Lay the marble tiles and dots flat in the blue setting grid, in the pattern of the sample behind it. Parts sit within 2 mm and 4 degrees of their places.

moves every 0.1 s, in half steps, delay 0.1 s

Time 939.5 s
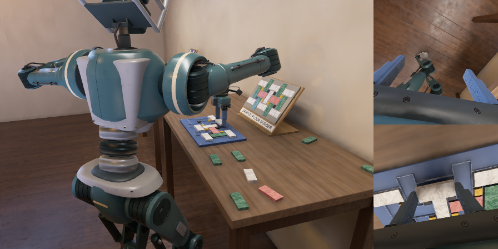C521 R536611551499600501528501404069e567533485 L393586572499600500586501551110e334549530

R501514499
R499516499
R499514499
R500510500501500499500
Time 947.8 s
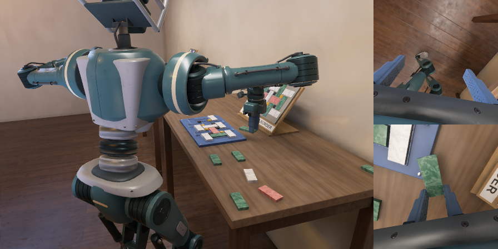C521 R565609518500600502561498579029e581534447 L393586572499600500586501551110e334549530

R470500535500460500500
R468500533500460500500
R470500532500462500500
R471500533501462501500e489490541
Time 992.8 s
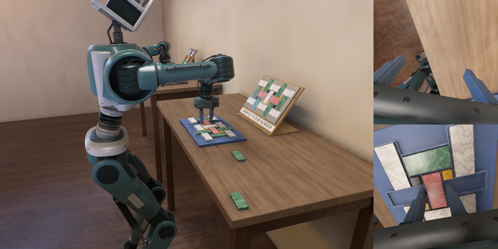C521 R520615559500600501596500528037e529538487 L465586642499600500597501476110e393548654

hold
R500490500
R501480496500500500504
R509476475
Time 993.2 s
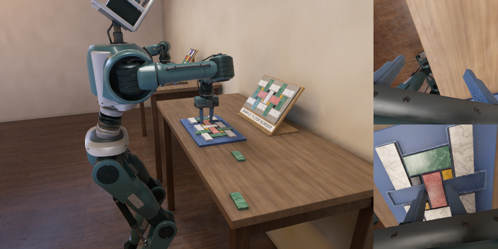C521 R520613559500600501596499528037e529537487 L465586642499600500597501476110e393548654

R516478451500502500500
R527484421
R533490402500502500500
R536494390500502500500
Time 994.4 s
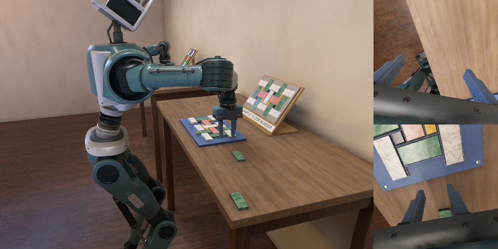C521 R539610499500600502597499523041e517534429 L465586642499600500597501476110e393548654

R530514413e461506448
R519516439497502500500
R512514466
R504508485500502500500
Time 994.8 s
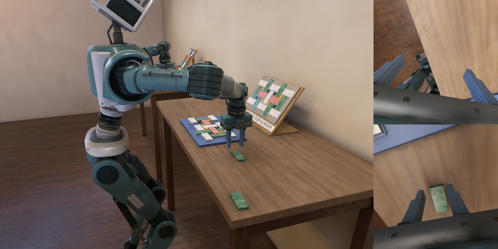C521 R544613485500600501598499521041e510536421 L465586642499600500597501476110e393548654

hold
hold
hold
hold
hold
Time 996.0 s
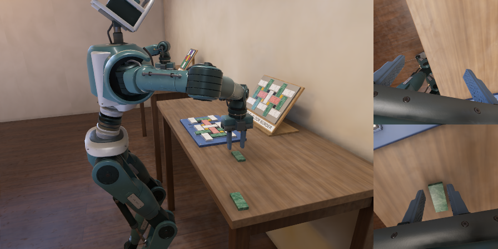C521 R544613485500600502598499521041e510536420 L465586642499600500597501476110e393548654

R500522500
R500516500
R501512501
R500508500
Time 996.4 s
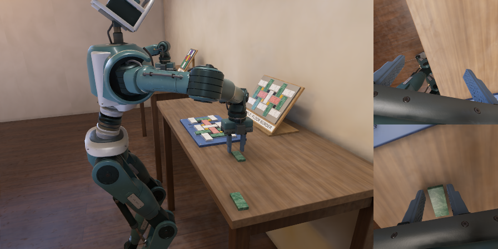C521 R544617485500600502598499521041e511537421 L465586642499600500597501476110e393548654

R501504499
hold
hold
R500500500500500500460
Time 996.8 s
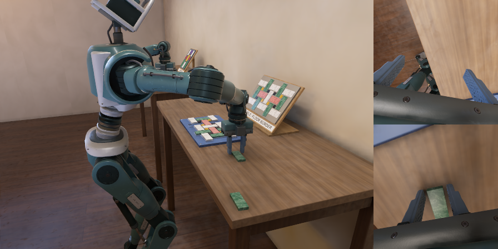C521 R544618485500600501598499521041e511538421 L465586642499600500597501476110e393548654

hold
hold
hold
hold
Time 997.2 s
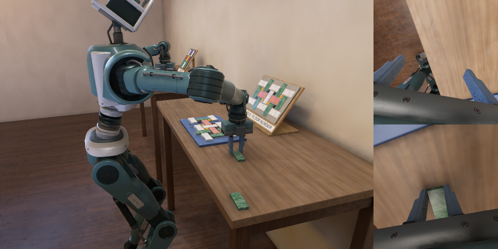C521 R544618485500600501598499521029e511538421 L465586642499600500597501476110e393548654

hold
R500490500
R497476503500498500500
R491466514500488500500
R481464529500476500500
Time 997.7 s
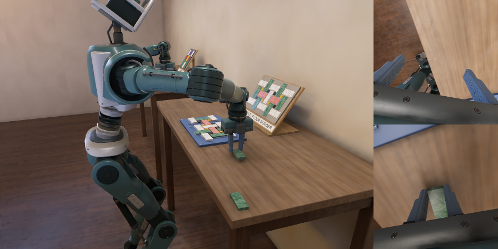C521 R543614486500600502597499524029e511536421 L465586642499600500597501476110e393548654

R472470546500466500500
R464480557500462500500
R462490562500460500500e529486541
R461494563500460500500
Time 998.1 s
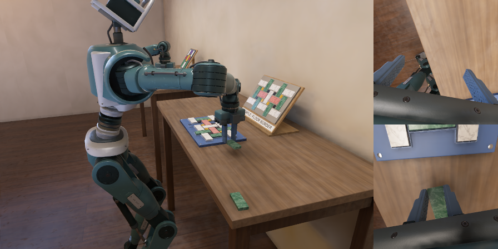C521 R536609497500600501587499549029e515534427 L465586642499600500597501476110e393548654

R461498563500460500500
R459500562500460500500
R461500563500460500500
R461500563500460500500
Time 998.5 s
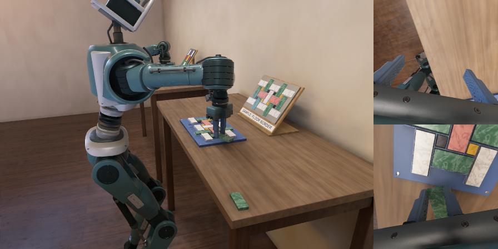C521 R528609510500600501569499572029e522533438 L465586642499600500597501476110e393548654

R461500563500460500500
R459500562500462500500e523492561
R459500562501462501500
R461500563501460501500
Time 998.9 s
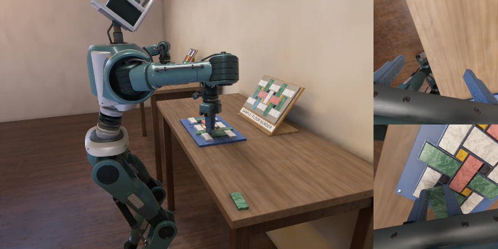C521 R519609523500600500546500589029e527532451 L465586642499600500597501476110e393548654

R461500563500460500500
R461500563500460500500
R461498560500462500500
R459498562501462501500
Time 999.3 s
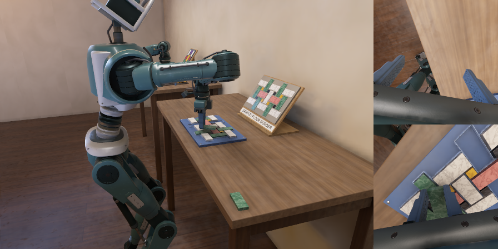C521 R511609536500600500518500598029e529533466 L465586642499600500597501476110e393548654

R459500562501460501500
R461504560500460500500
R465506556501460499500
R469506549501462499500e493502556
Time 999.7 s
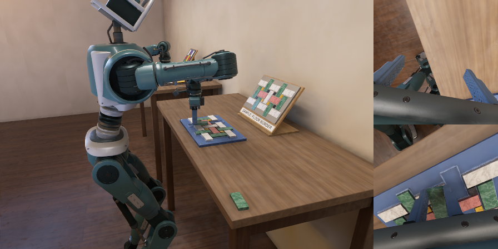C521 R503610548500600500489500599029e529535481 L465586642499600500597501476110e393548654

R477506534500470500500e494502542
R486506520500478500500e497502523
R494504508e497500511
R500502503500496500500e499500504
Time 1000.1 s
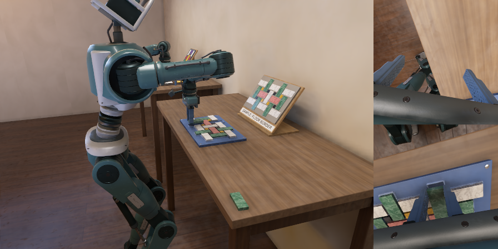C521 R500611553500600500473500596029e528535487 L465586642499600500597501476110e393548654

hold
R500498500
hold
hold
R500508500
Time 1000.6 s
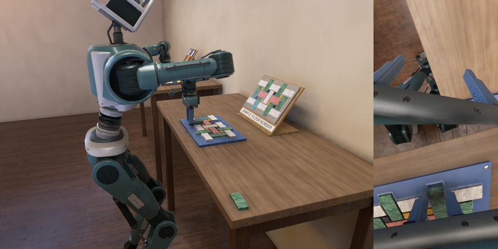C521 R500611553500600500472500596029e528535487 L465586642499600500597501476110e393548654

R500516500
R499518499
R500514500
R500510500
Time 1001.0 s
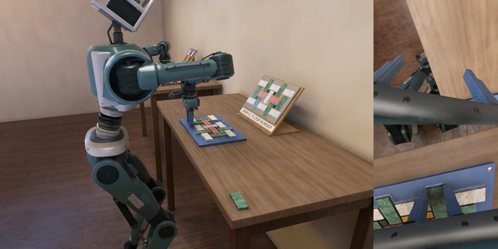C521 R500615553500600500472500596029e528537488 L465586642499600500597501476110e393548654

R500506500
hold
R500500500500500500510
R500500500500500500508
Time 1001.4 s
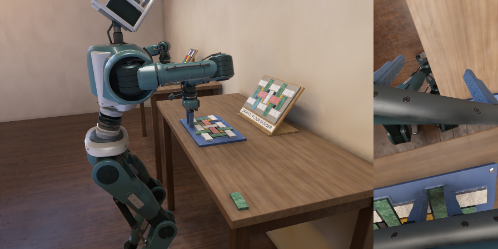C521 R500615553500600500472500596032e528537488 L465586642499600500597501476110e393548654

hold
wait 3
R500490500
R501480496500502500504
R509476475501512499500
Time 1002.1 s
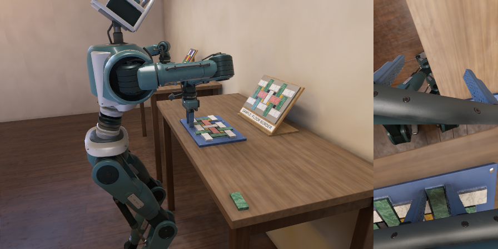C521 R500614553500600500472500596037e528536487 L465586642499600500597501476110e393548654

R515480449501522499500
R523484420500530500500
R527488399500536500500
R529494389500536500500e495484380
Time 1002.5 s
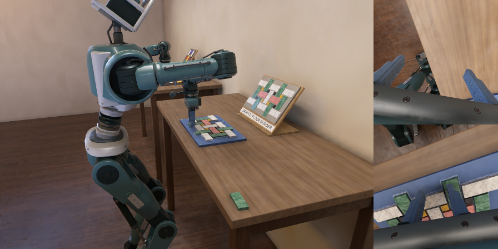C521 R503610541501600501489499599041e530533470 L465586642499600500597501476110e393548654

R527498387500536500500
R527500387500536500500
R527500387497536500500
R530500387497538500500
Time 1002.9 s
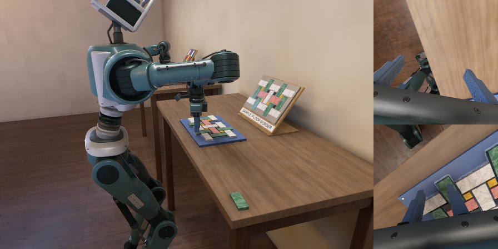C521 R509610517501600502516498599041e524532443 L465586642500600500597501476110e393548654

R529500389500538500500e436504379
R527502387500536500500e423504380
R529500386499536499500
R529500386497536500500
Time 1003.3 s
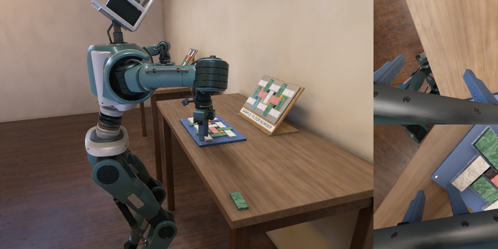C521 R515610494501600502542498591041e508534418 L465586642500600500597501476110e393548654

R527500384499536501500
R527500387499538501500
R527500387499538499500
R527500387499536499500
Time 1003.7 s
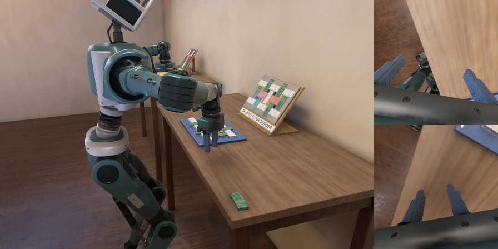C521 R520609470501600502565498576041e485540402 L465586642499600500597501476110e393548654

R526500386499536501500
R526500389499538501500e423528478
R527500390500538500500e431528483
R527502390500536500500e446524491
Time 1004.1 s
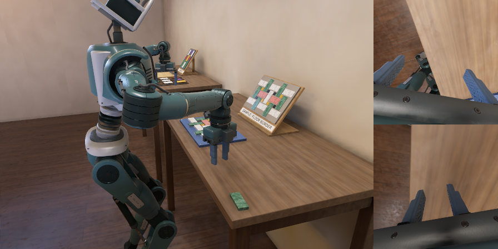C521 R526609447501600502583498556041e468547396 L465586642499600500597501476110e393548654

R526506389499536501500e462518495
R524512399499536501500e475510497
R521516413499534499500
R515516438499530499500
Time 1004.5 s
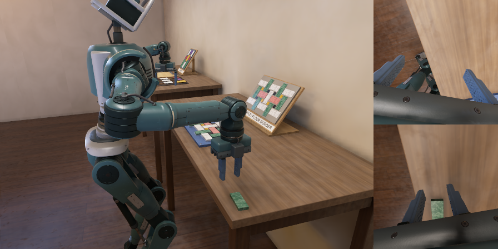C521 R532611425501600502594498533041e461549395 L465586642499600500597501476110e393548654

R509512463499520499500
R504508485500510500500
hold
hold
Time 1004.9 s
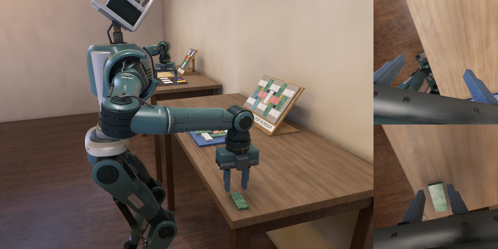C521 R534614417502600502598498520041e461549395 L465586642499600500597501476110e393548654

hold
hold
R501508501
R501518501
R501522501
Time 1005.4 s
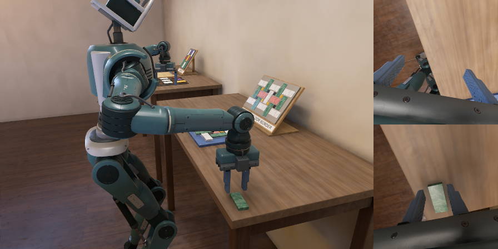C521 R534615418502600502598498521041e461549395 L465586642499600500597501476110e393548654

R501518501
R500512500
R500506500
hold
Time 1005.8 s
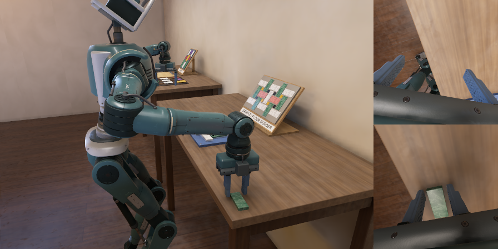C521 R534618418502600502598498521041e462548395 L465586642499600500597501476110e393548654

R500502500
R500502500500500500460
hold
hold
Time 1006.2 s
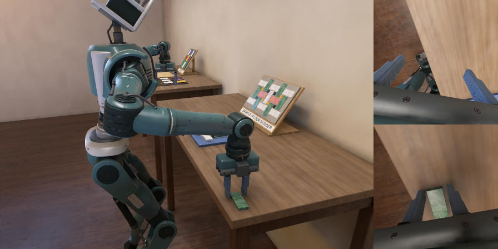C521 R534618418502600502598498521031e462548395 L465586642499600500597501476110e393548654

hold
hold
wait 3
R499488499
R500476503500502500500
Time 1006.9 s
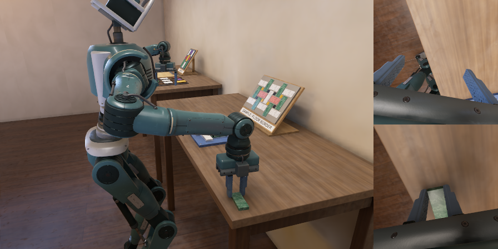C521 R534618418502600502598498521029e462548395 L465586642499600500597501476110e393548654

R501466524499510499500
R503464552497518500500
R506470584499526501500
R505480603500530500500
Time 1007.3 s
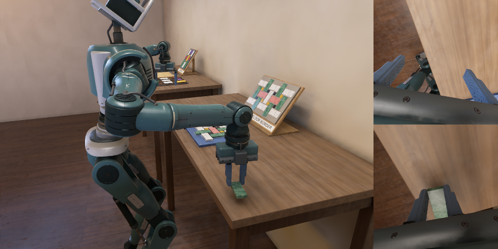C521 R534611428501600501600499509029e466547396 L465586642499600500597501476110e393548654

R505490612501530499500
R507494613501530499500
R505498612500532500500
R505500612501532499500e586472537
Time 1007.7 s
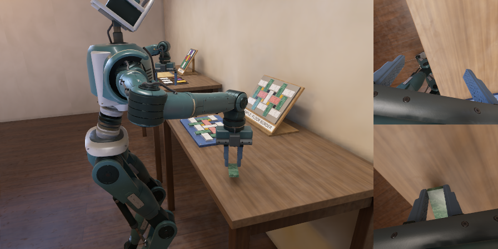C521 R535609451501600501599499487029e481542400 L465586642499600500597501476110e393548654

R505500612501532499500e588466545 Le500504500
R505500612501532499500e590468552
R505498612501532499500e588470562
R504500613501530501500e588472574
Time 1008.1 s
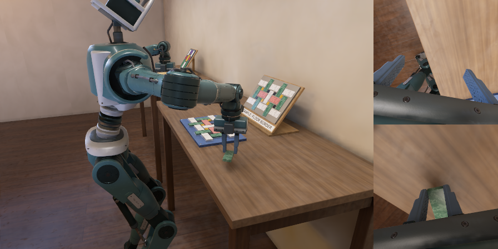C521 R536609475502600501593499464029e500535411 L465586642500600501597501476110e393548654

R505500612501530501500e583480583
R505500612501532499500e576484590
R504498613501532499500e568486593
R505498612501532499500e561492597
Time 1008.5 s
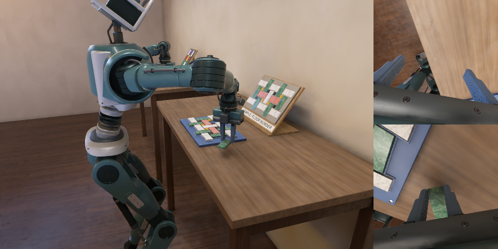C521 R537609498501600501583499444029e517531429 L465586642499600500597501476110e393549654

R504498610501530501500e552498600
R505500612503530500500e544496603
R502500612501532499500
R504498610501532499500
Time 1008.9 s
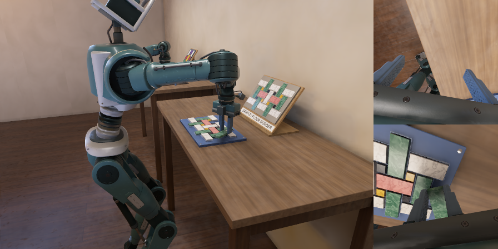C521 R538609522501600501568500427029e526531451 L465586642499600500597501476110e393549654

R504498610500530500500
R505500612500530500500
R502500612500530500500
R502504609500532500500
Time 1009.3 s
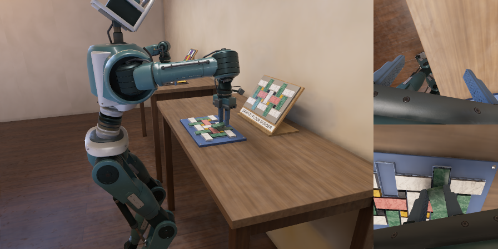C521 R539609545500600500550500414029e530533474 L465586642499600500597501476110e393549654

R503506600501532499500
R503508586501530499500
R500506561503524500500
R501506535501516501500
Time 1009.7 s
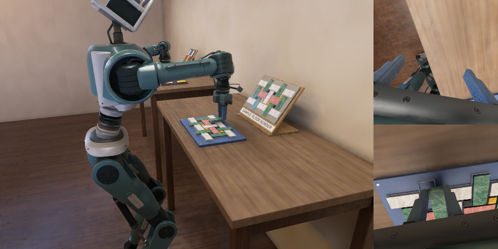C521 R539610563500600501531501405029e527536491 L465586642499600500597501476110e393549654

R503504514500508500500
hold
hold
hold
hold
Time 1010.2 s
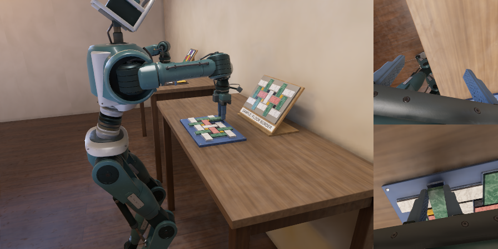C521 R540611565501600501528501404029e527537493 L465586642499600500597501476110e393549654

hold
hold
R501498499
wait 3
R500508500501500496500
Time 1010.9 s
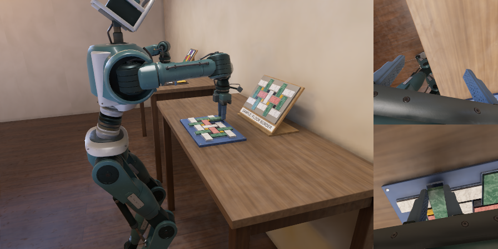C521 R540611565501600501528501404029e527537493 L465586642499600500597501476110e393549654

R500516500503500494500
R499516499501500496500
R500514500
R500510500
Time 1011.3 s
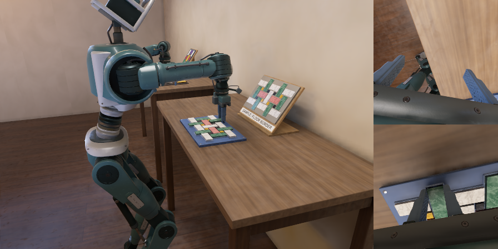C521 R540614565504600502528501404029e527538493 L465586642499600500597501476110e393549654

R500506500
R500502500
R500502500500500500510
R500502500500500500508
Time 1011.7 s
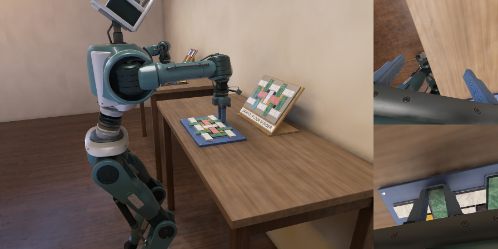C521 R540614565503600502528501404029e527538493 L465586642499600500597501476110e393549654

hold
hold
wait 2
R500470500
R500436500500500500540
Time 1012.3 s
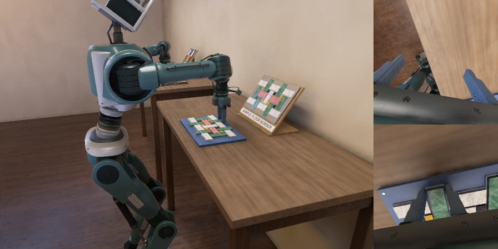C521 R540614565503600502528501404037e527537493 L465586642499600500597501476110e393549654

R500408492500500500540e499442482
R496400482499500501540
R498398472499500501540
R496408465500500503540
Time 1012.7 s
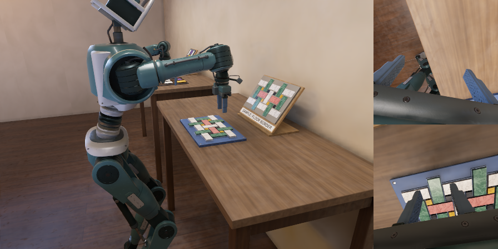C521 R539595563503600502528501404061e527526488 L465586642499600500597501476110e393548654

R496422462500500503540
R494436462500500503536
R495456466
R498470469499500501500
